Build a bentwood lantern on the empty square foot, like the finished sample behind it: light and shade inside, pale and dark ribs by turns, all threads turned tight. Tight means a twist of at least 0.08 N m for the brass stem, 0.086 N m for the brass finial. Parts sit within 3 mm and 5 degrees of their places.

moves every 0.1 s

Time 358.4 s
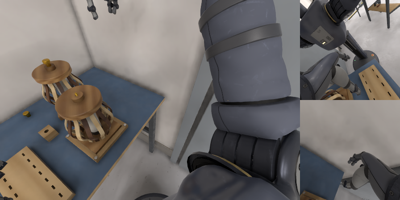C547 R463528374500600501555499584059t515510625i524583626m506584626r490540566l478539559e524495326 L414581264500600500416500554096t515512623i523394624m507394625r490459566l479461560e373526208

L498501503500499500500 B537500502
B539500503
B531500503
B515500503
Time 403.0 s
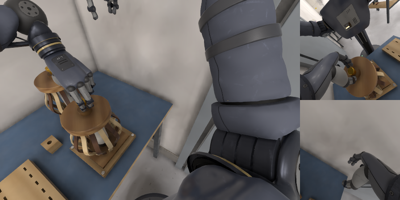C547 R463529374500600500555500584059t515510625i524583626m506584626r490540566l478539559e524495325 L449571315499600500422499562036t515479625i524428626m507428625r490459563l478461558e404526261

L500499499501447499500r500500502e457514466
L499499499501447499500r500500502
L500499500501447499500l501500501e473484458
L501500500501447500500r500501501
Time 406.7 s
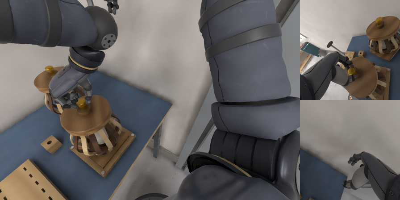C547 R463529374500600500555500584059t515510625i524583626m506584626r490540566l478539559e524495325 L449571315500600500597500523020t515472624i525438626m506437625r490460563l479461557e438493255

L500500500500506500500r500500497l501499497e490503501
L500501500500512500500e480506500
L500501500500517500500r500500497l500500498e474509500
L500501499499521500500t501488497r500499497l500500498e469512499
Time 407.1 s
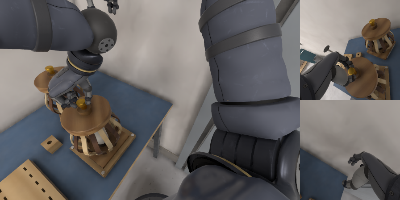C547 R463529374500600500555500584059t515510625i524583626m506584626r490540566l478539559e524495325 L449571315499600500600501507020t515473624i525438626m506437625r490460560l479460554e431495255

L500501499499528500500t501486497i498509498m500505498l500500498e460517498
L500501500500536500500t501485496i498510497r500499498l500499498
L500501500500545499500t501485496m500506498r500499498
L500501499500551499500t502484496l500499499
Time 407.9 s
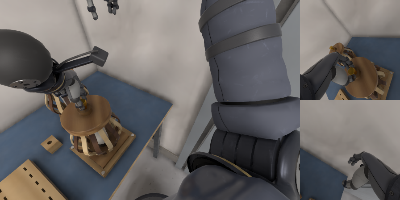C547 R463529374500600500555500584059t515510625i524583626m506584626r490540566l478539559e524495325 L449571315499600500531500405019t515472624i525438626m506437625r490458556l478458551e395508240

L500501499500550500500
L500501499499546499500
L500501499499544499500
L500500499500543500500e485543505
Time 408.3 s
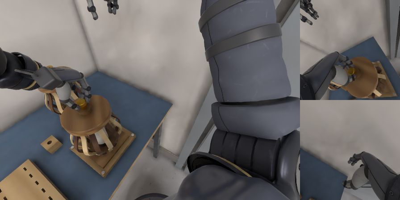C547 R463529374500600500555500584059t515510625i524583626m506584626r490540566l478539559e524495325 L449571315499600500461500408019t515472624i525438626m506437625r490458556l478458551e384522235

L500500499500544500500e489559516
L500501500499548499500e499559525
L499501500499552499500t502487497m500506498r499499500
L500501499500553500500t502486496
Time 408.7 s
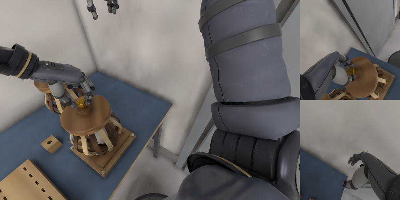C547 R463529374500600500555500584059t515510625i524583626m506584626r490540566l478539559e524495325 L449571315500600500410500456019t515471624i525437626m506437625r490458556l478458551e383544244

L500501499500553501500i497511497m500507498
L500501500499553501500e530499536
L500501500499554501500e534491535
L500501500500554501500e536479531
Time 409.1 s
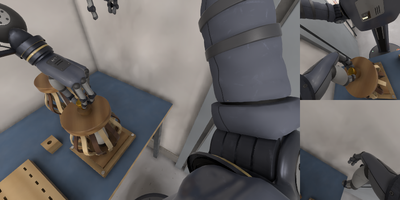C547 R463529374500600500554500584059t515510625i524583626m506584626r490540566l478539559e524495325 L449572315500600500406500534019t514472624i524438626m506437625r490457556l478458551e395546259

L500501500500551501500e536473526
L499500500500546501500e534471520
L500500500500542501500e534459512
L500501500500538501500e537449506
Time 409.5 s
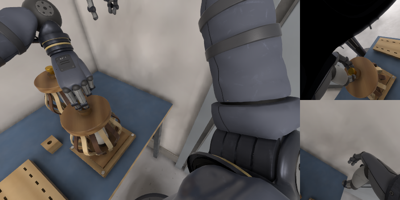C547 R463529374500600500555500584059t515510625i524583626m506584626r490540566l478539559e524495325 L449572314500600500452500588020t515473625i524438626m506438625r490457556l478458551e410532268

L499500500500534501500t502486496i498509497m500504498e539451502
L499500500500528501500t502487497i499509497e534464500
L499500500500521500500t501488497i499508497m500503499e525477500
L499500500500514500500
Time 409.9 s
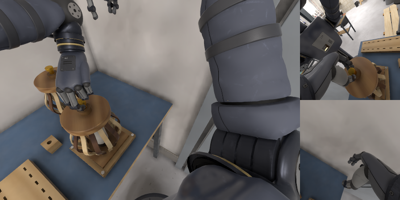C547 R463529374500600500555500584059t515510625i524583626m506584626r490540566l478539559e524495325 L449571314500600500492500600020t515473625i524438626m506438625r490457556l478458551e424516268

hold
hold
hold
Lt501491498i499506498m500503499
Lt500497500i500502500m500501500
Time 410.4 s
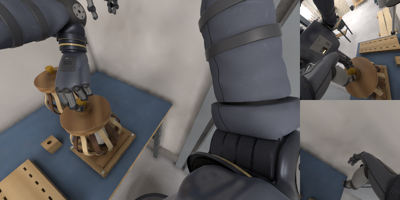C547 R463529374500600500555500584059t515510625i524583626m506584626r490540566l478539559e524495325 L449571314499600500497500600020t514473625i524438626m506437625r490457556l478458551e425515268

Lt500501500i500499500m500499500
L500500500t500502500i500498500m500498500
L500500500500497500500t500503500i500497500m500497500
L500500500500492500500t500504500i500496500m500496500
L500500500500487500500t501505500i499492500m500493500r500502503l500501504e490506499
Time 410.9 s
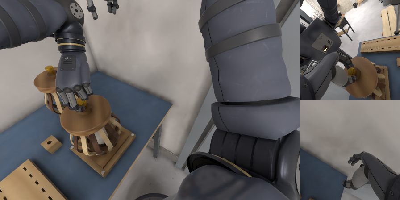C547 R463529374500600500555500584059t515510625i524583626m506584626r490540566l478539559e524495325 L449571315499600500489500599029t514477625i524434626m506433626r490457556l478458551e424516268

L500500500500482500500t501502500r500502506l500501503e485510499
L500500500500475500500r500501504l501502506e478514496
L500500500501468499500r500500502l501501503e469518493
L499500500501461499500r500500502l500500503e463518487
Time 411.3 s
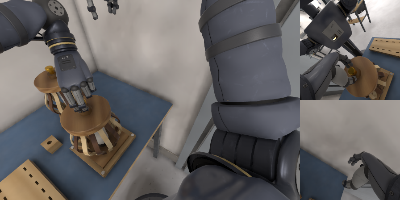C547 R463529374500600500555500584059t515510625i524583626m506584626r490540566l478539559e524495325 L449572315500600501450499586035t515479625i524428626m506428626r490459561l478460556e415521267

L499500499500455500500l500500502e460516481
L500500499500452500500r500500502e458519476
L500500499500452499500r500500502e459518472
L500500499501452499500r500500502l501500501
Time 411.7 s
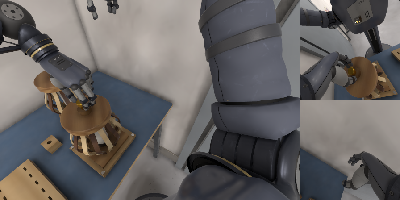C547 R463529374500600500555500584059t515510625i524583626m506584626r490540566l478539559e524495325 L449571315500600500405500532035t515479625i524428626m506428626r490459564l478460558e398529257

L500499500501452500500r500500502
L500499499501452500500l501500501e477483463
L501499499501452500500r500501501
L500500499501452500500e493467465
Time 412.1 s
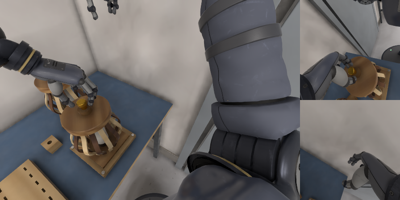C547 R463529374500600500555500584059t515510625i524583626m506584626r490540566l478539559e524495325 L449571315499600500408499461035t515479625i524428626m506428626r490460566l479461559e387523242

L500500500501453499500e505457468
L500500500501454500500
L501500499501455500500e537438479
L501500499501461500500
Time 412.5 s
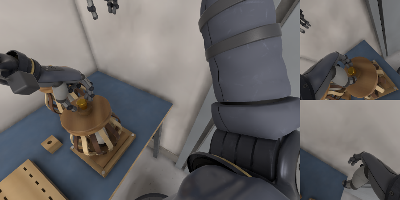C547 R463529374500600500555500584059t515510625i524583626m506584626r490540566l478539559e524495325 L449572315500600500447500415035t515479625i524428626m506428626r490460566l479461559e395501230

L500499499500468500500
L500500500500476500500
L499500500500483501500e533478498
L499500500500490501500
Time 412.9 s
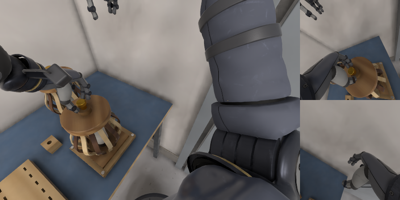C547 R463529374500600500555500584059t515510625i524583626m506584626r490540566l478539559e524495325 L449571315500600500484500401035t515479625i524428626m506428626r490460566l479461559e413485227

hold
hold
hold
Lt500495500i500506500m500504500
Lt500493500i500508500m500505500
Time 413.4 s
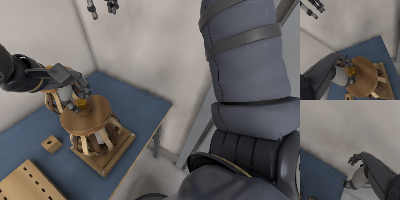C547 R463529374500600500555500584059t515510625i524583626m506584626r490540566l478539559e524495325 L449571315500600500485500401033t515478625i524429626m506429626r490460566l479461559e415484227

Li500508500m500505500
Lt500494499i500508499m500506499
Lt500494500i500503499m500506500
Lt500499500m500505500
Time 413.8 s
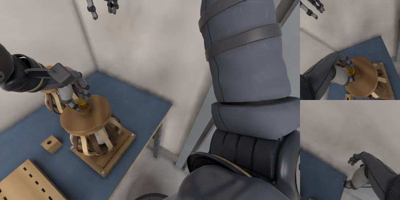C547 R463529374500600500555500584059t515510625i524583626m506584626r490540566l478539559e524495325 L449571315499600500485500401021t515472625i524435626m506436626r490460566l479461559e415484227

Lt500495498i499506498m500501499
Lt501490497i499508498m500503498r500500497l500500498
L500500499500501500500t501488497i499508498
L500500499500505500500t501489497m500504498r500500497l501500497
L499501500500511500500r500500497
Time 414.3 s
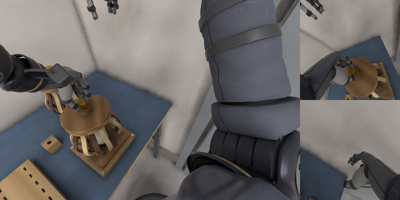C547 R463529374500600500555500584059t515510625i524583626m506584626r490540566l478539559e524495325 L449571315499600500482500402020t515471624i524436626m506436625r490460563l479461557e413485228

L499501500500516500500l501499498
L499501500500519499500r500500497l500500498
L500501500500526500500t501488497i498508498m500505498l500500498
L500501500500534500500t502487496i498509497r500499497l500500498e458552511
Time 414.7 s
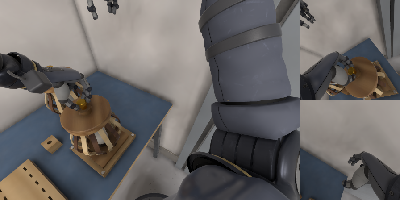C547 R463529374500600500555500584059t515510625i524583626m506584626r490540566l478539559e524495325 L449572315500600500459500409020t515471624i524437626m506436625r490460560l479460555e396499230

L500501500499541500500t502486496m500506498l500499498
L500501500499545500500r500499498l500499498e478555524
L500501500499548500500r500499498l500499498
L500501500500551500500t501486496e504537535
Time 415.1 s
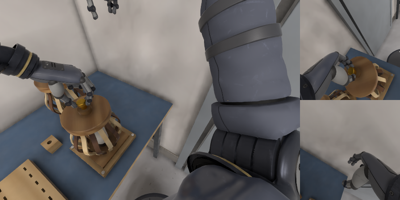C547 R463529374500600500555500584059t515510625i524583626m506584626r490540566l478539559e524495325 L449571315499600500409499459020t515471624i524436625m506436625r490459557l478459552e386522239

L500501500500553500500
L500501500499553500500r500498499l500499499e524519540
L500501500499552500500
L501501500499552501500e536508538
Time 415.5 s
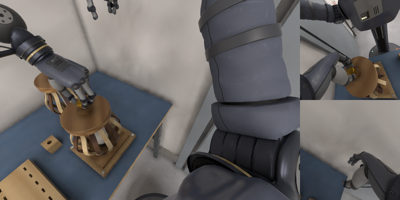C547 R463529374500600500555500584059t515510625i524583626m506584626r490540566l478539559e524495325 L449572315500600501406500535019t517471624i524437625m506436625r490457556l478458551e395532256

L501501500499553501500
L500501500499553501500e541497530
L501501500500546501500t495486496i499508498e538478519
L502500501500537502500e538462509
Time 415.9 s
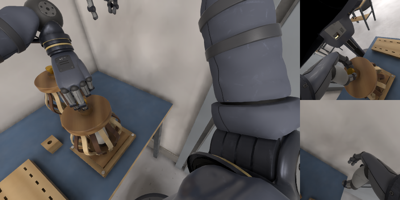C547 R463529374500600500555500584059t515510625i524583626m506584626r490540566l478539559e524495325 L449572314501600500456500590016t521469624i523440625m506436625r490457556l478458550e411529268

L503500501500528502500t492488496i499504499m500507497e534464504
L504500501500521501500e527474502
L504500501500512501500t490490497i500501500e518485501
L503500501500505501500
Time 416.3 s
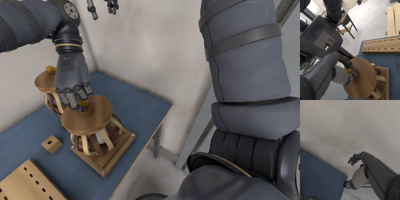C547 R463529374500600500555500584059t515510625i524583626m506584626r490540566l478539559e524495325 L449572314500600500485500599013t521467623i523442624m506436625r490457556l478458550e422518268

hold
hold
Lt493494498i499503499m500507498
Lt496497499i500501500m500503499
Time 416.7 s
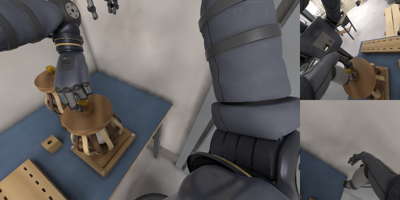C547 R463529374500600500555500584059t515510625i524583626m506584626r490540566l478539559e525495325 L449572314500600499487501599012t519466623i523443624m506435625r490457556l478458550e423518268

Lt500501500i500499500m500499500
L504501501501499500500t500502500i500497500m500498500
L504501501501496500500t499503500i500496500m500497500
L503499501500492501500t498504500i500496500m500497500e496504500
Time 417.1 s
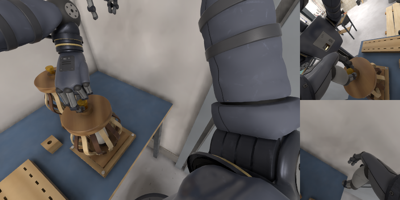C547 R463529374500600500555500584059t515510625i524583626m506584626r490540566l478539559e524495325 L449572315501600500485500599019t521470624i523439625m506432625r490457556l478458550e422518268

L503499500500487501500t496507500i500490500m500495500r500501502l500501501e489509499
L502500500501481501500t495508500i500489500m500497500r500502506l501502505e482513497
L500500500501473500500t494507500i500491500r500501504l500502504e475517495
L499500500500465500500t497503500i500497500r500503504l501502506
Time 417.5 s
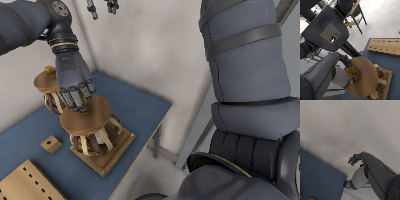C547 R463529374500600500555500584059t515510625i524583626m506584626r490540566l478539559e524495325 L449572315500600500458500591035t516478624i524428625m506428625r490458560l478460554e414523267

L499500499500458500500r500502504e467507482
L500499499500454500500t500499500l501500504e461513477
L500499499500458499500t500499501i500501501l500500502e464514477
L500500500501466499500r500500502e471513479
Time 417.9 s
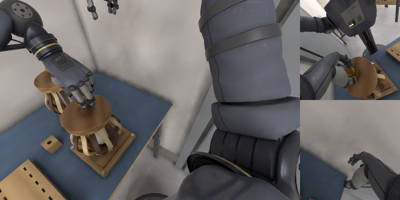C547 R463529374500600500555500584059t515510625i524583626m506584626r490540566l478539559e524495325 L449572315500600499412500548036t515479624i523428625m506428625r490461564l479461559e399528259

L500500500501475500500
L500500500500483500500r500499501
L501499500500491500500r500499501
hold
